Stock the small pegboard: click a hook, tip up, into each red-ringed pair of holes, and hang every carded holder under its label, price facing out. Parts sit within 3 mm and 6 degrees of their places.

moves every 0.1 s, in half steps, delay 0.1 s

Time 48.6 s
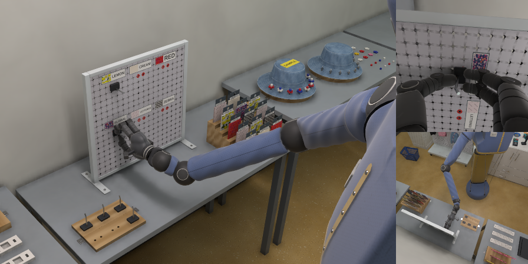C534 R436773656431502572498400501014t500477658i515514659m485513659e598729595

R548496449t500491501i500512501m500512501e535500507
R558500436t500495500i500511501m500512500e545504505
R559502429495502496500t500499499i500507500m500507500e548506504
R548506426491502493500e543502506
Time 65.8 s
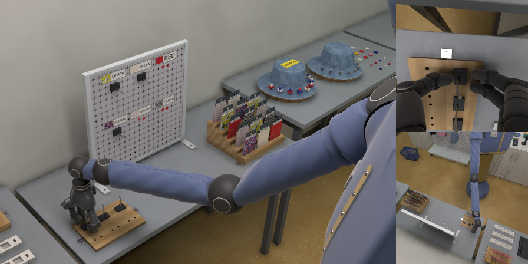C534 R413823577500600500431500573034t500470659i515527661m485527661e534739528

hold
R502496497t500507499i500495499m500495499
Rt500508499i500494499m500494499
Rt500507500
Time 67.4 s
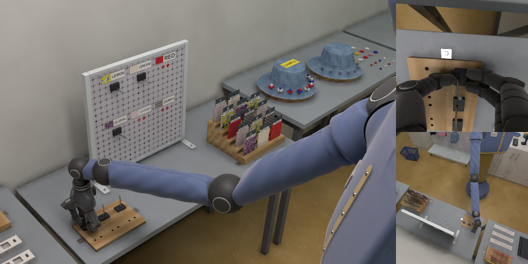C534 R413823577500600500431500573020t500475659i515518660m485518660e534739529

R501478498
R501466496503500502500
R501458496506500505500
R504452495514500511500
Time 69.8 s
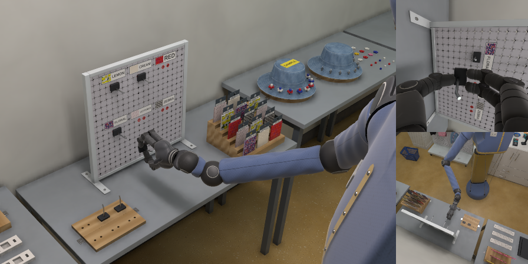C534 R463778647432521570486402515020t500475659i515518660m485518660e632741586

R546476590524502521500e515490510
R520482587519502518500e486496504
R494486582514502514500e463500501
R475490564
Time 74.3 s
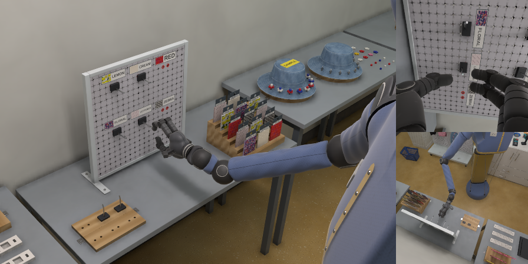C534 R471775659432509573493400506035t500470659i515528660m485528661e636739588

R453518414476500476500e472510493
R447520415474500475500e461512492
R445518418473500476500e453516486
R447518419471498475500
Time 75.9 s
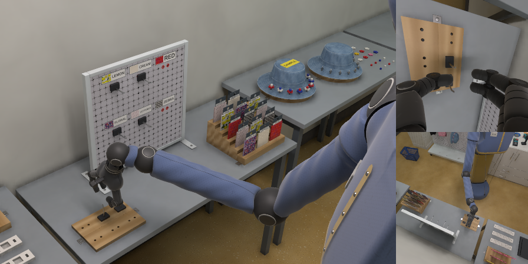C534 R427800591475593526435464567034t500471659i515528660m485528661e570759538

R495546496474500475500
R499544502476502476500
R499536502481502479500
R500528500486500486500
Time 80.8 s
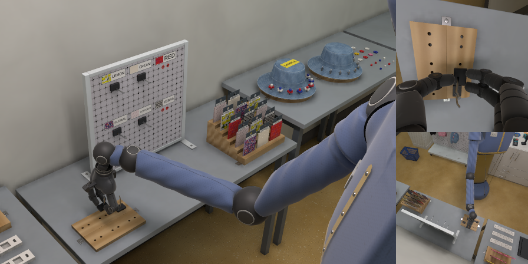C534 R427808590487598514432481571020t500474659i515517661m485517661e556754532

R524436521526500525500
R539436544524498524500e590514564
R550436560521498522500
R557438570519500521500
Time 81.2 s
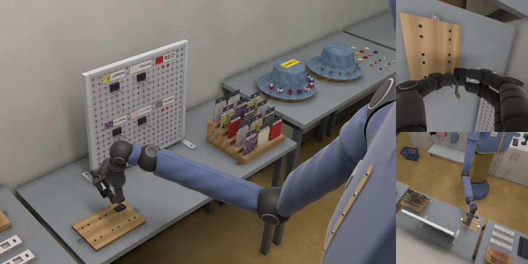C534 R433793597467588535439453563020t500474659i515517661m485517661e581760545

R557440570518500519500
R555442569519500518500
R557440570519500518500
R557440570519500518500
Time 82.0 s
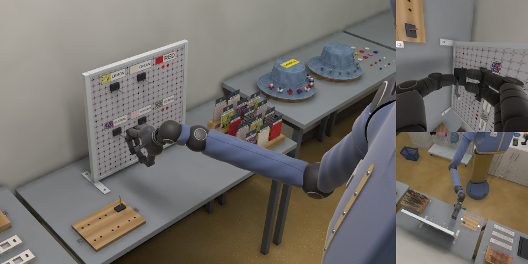C534 R456767630446563556456422545020t500474659i515517661m485517661e620752573

R558440569519500518500
R557442570519500518500
R555442569521500519500
R555442569521502519500e571460536
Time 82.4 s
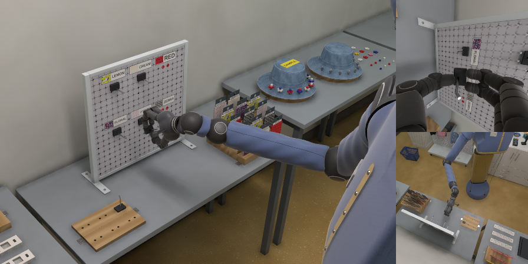C534 R468754646438546564468411533020t500474659i515517661m485517661e638743583

R555442569519502518500e566460529
R555440569519500518500e561464523
R555440569521500519500e558468518
R555442569521500519500e551472513
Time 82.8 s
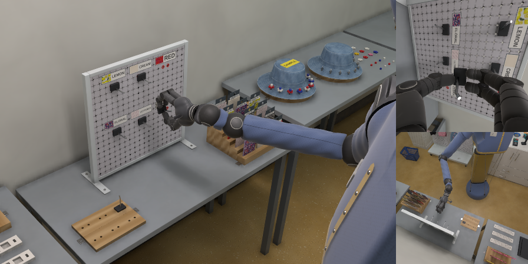C534 R480741662434528569481404520020t500474659i515517661m485517661e652735589

R554442571521502519500e543474511
R547446573519502518500
R536450574518500516500
R513458574514500514500
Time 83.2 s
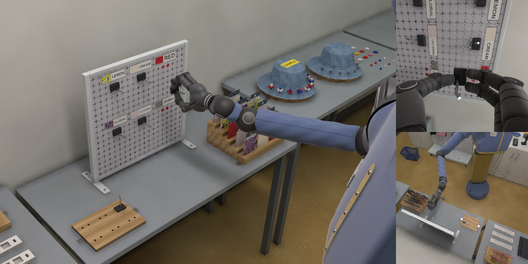C534 R491728679431509572494400506020t500474659i515517661m485517661e660729592

R490472571510502510500
R471484559e451498517
R465492541
R473494527
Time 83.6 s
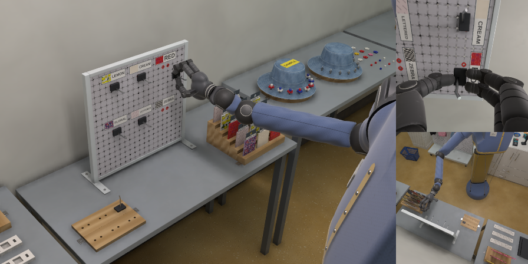C534 R487723694431500573500400500020t500474659i515517661m485517661e651728595

R484496513
hold
hold
hold
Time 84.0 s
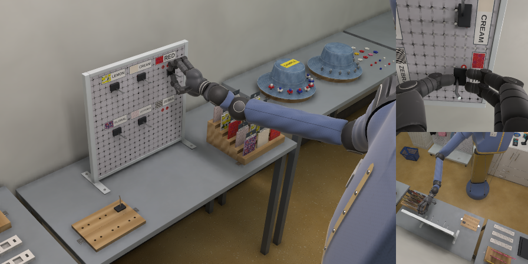C534 R484723697431500573500400500020t500474659i515517661m485517661e648729596

hold
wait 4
R501494496
hold
hold
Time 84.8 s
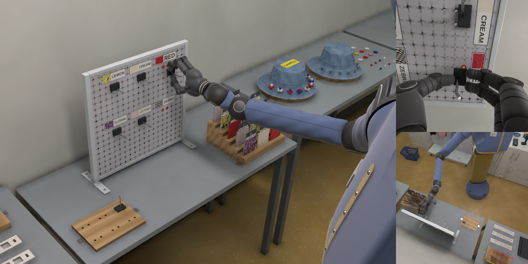C534 R484723697431500573500400500020t500474659i515517661m485517661e648729596

hold
R496494505503500500500t500506497i500497498m500494497
R489492514t500509495i500494497m500492496
R485494519t500510495m500491496
R485494519500498500500t500511495i500492497m500490496
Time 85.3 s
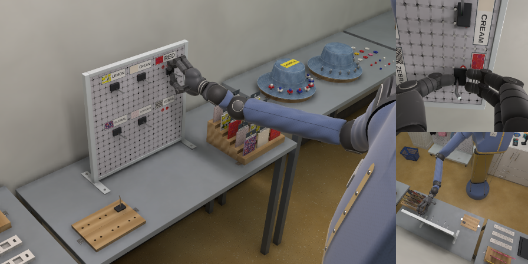C534 R482723699431500573500400499020t500474659i515517660m485517661e645729596

R486494517
R487494513
R486494514
R485494516
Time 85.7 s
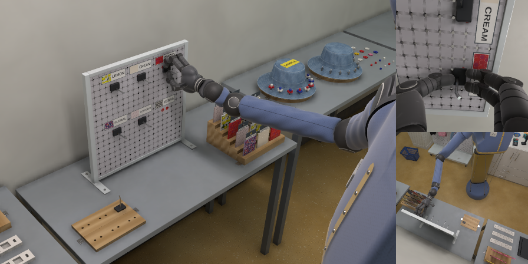C534 R479723703431500572500400499020t500474660i515516661m485516661e641728597

R479494519
R479496524
R479496524
R483496522
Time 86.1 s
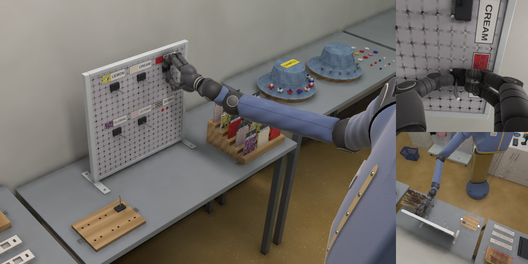C534 R479722704431500572500400500021t500473658i515516659m485516659e639729597

R486496517
R490496513
R498496503
R502496494e505496504
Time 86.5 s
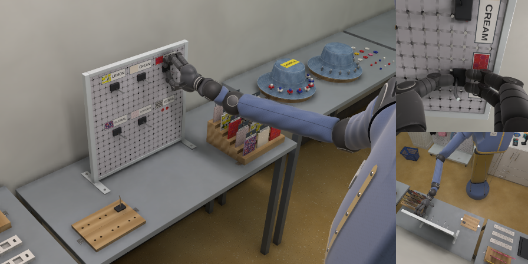C534 R479722704431500572500400500021t500473658i515516659m485516659e639728597

R503496492
R505494491
R505494491i500491495
hold
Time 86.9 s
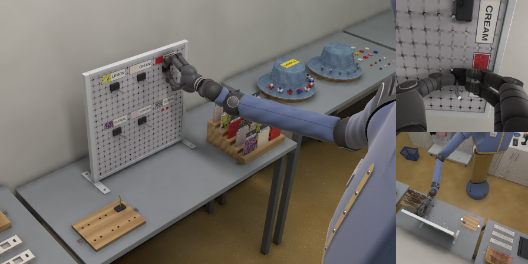C534 R479723703431500572500400500020t500474660i515517661m485517661e641728598

hold
R508494486t500506498i500496498m500495498
R515494481t500500499i500500501m500501500
R526496470t500499499i500502500m500502499
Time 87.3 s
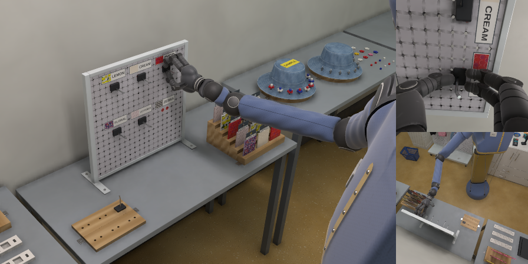C534 R480723703431500572500400499019t500474660i515516661m485516662e642728597

R537494460t500492500i500511501m500511500
R551496446t500492500i500513500m500512500
R559500435t500497500m500510500e569496483
R550508427498500496500i500505499
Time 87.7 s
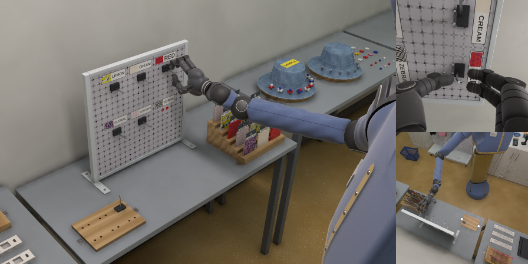C534 R489723693431500572500400500033t500469659i515524661m485524661e657727594

R531518425493500492500
R498534425487502487500
R470550422482502484500t500501499m500500499e482518491
R453556424481500482500e467520494
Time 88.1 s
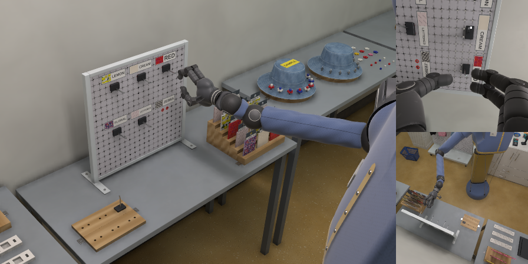C534 R493729676431510572492401507035t500470659i515527660m485528661e661729591

R450558425479500481500e458522495
R453558427479500478500e452526493
R453556427479498478500e446530488
R450556427478498480500e440534483
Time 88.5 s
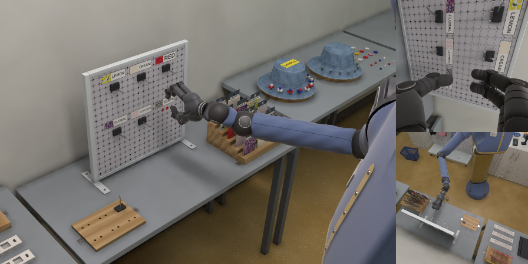C534 R482744661435531569478405522034t500471658i515527660m485528660e651736589

R450558427478500480500e430538475
R449558429478500480500e422544466
R449556429478500480500e417550457
R450558427478500480500e408556445
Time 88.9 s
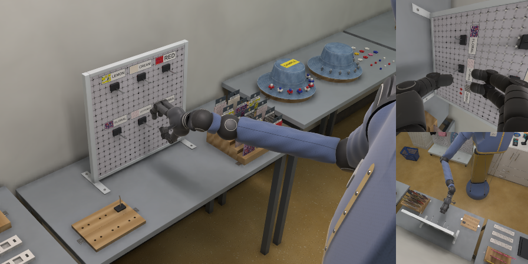C534 R471758645441552562464414537034t500471658i515527660m485528660e635744582

R450558427476498479500e401560432
R449556429478498480500e393558423
R449558429479500478500e389552417
R449558429479500478500e386544415
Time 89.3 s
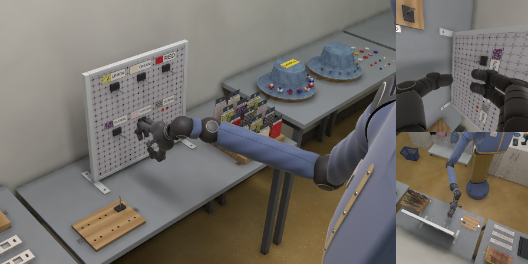C534 R460773630450570552451428550034t500471658i515527660m485528660e614756567

R449558429478500480500e385534417
R451558430478500480500
R449558432479500478500
R450560435479502478500
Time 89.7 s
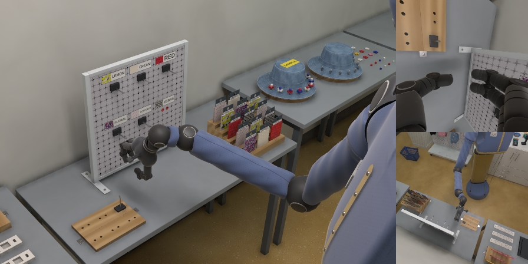C534 R449787614462584539441446560034t500471658i515527660m485528660e590761550

R456560442477502477500
R471556462476500476500
R485554480474500475500
R494552495474502475500
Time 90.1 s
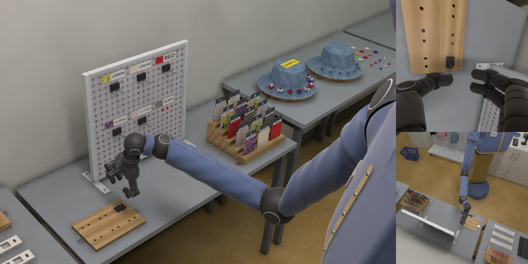C534 R441800604476594525434466567034t500471658i515527660m485528660e573760539

R497548500476500476500
R499538502479500478500
R500528500484500482500
R501516498490500490500
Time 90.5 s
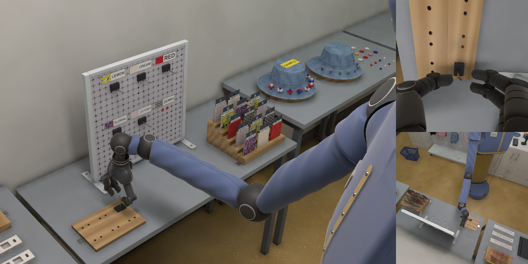C534 R440812603494600506431492571034t500471658i515527660m485528660e555752536

R501508498495500493500
hold
hold
R502498497
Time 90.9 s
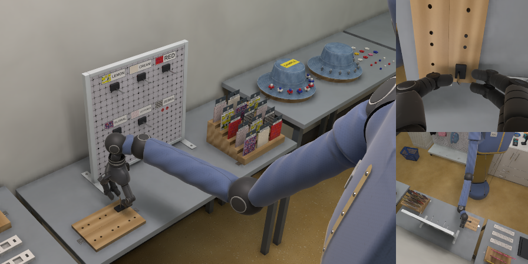C534 R440815603500600500430500571034t500471658i515527660m485528660e550748538

hold
hold
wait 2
R502506497500502500500
R501516496
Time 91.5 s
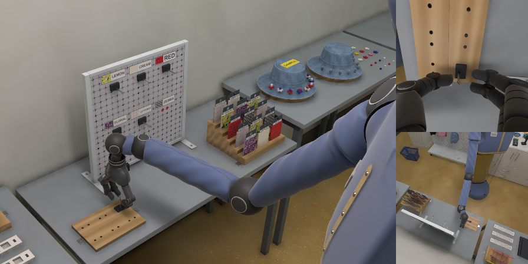C534 R440816603500600500430500572034t500471658i515527660m485528660e551749538

R500522497500502500500
R500524497
R501520498
R502512497
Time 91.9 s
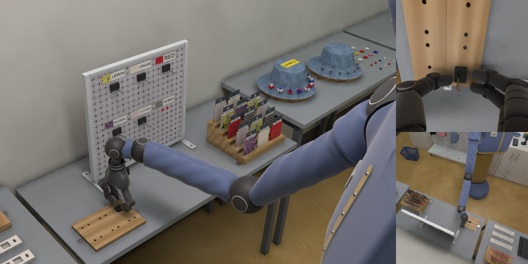C534 R440821602501600500431500573034t500471658i515527660m485528660e551748539

R501502498
hold
hold
Rt500504500i500496500m500496500
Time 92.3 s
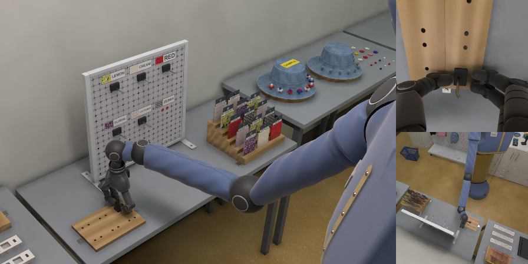C534 R440823603500600500431500573034t500471658i515527660m485528660e552748540

Rt500505500i500495500m500495500
hold
Rt500503500i500495500m500495500
Rt500498500i500495500m500495500
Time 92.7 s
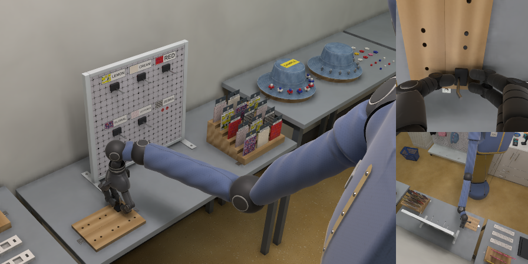C534 R440823603500600500431500573025t500475658i515522660m485523660e552748540

Ri500495500
Rt500497500i500495500m500495500
Ri500495500m500495500
Ri500495500
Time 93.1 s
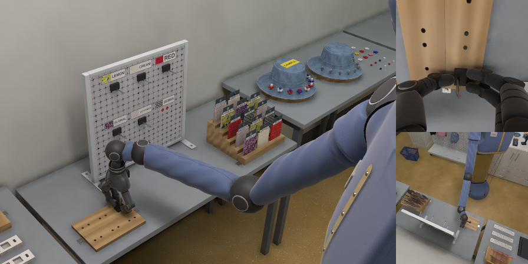C534 R440823603500600500431500573022t500473658i515517660m485518660e552748540

Ri500499500m500495500
Rt500503500m500500499
Rt500505499i500498499m500499499
hold
Rt500505499i500497499m500497499
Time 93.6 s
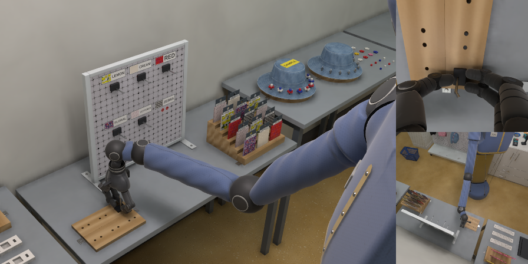C534 R440823603500600500431500573020t500474659i515517661m485517660e552748540

R502498497
hold
Ri500496498
R501496498
R501490498
R501480496
R501466496502502501500
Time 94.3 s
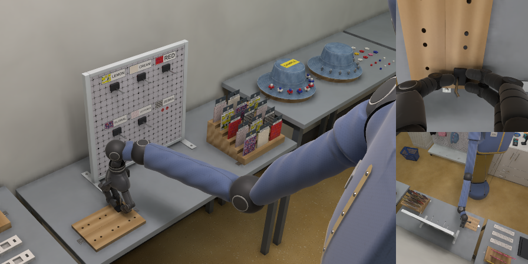C534 R440822603500600500431500573020t500474659i515517661m485517660e551749539

R502458497505500507500
R502452497513500513500
R502448494521500519500
R505444494525498523500
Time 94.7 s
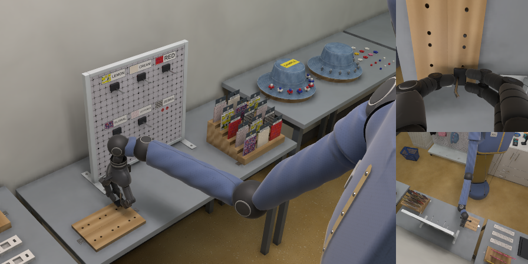C534 R440814603495600505432493573020t500474660i515517661m485517660e555752536

R505442497527498524500
R512446507526498525500
R523452523526498525500e601514562
R540460547527500527500
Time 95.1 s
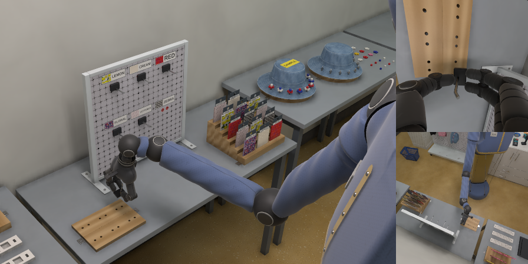C534 R442801604475593527435464567020t500474660i515516661m485517660e579761543

R553466568525500527500
R562472577525498527500
R562472577524498524500e627480578
R562474580524498524500e622474568
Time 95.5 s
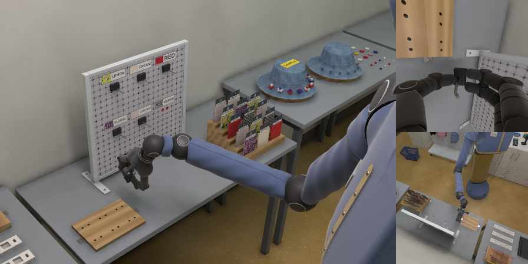C534 R453794620459580544445440558020t500474660i515516661m485517660e608758563

R562474580526500525500e621460573
R564472584527500527500e617450575
R564474584527500527500
R564474584527500527500
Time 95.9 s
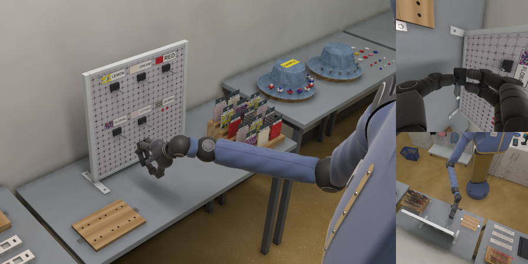C534 R464788636447564556456423546020t500474660i515516661m485517660e627751575

R564474584529500525500
R564474584529500525500
R563474585527500527500e554476515
R563474585526502525500e543480511
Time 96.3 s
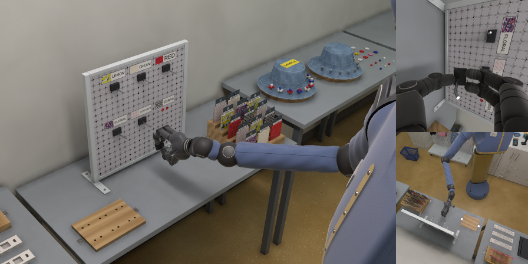C534 R477782655437541566472409529020t500474660i515516661m485516660e645743582

R561474584527502524500e530488504
R554476586527502524500e516496500
R544478589525500523500e497502500
R520480587521500519500e470506502
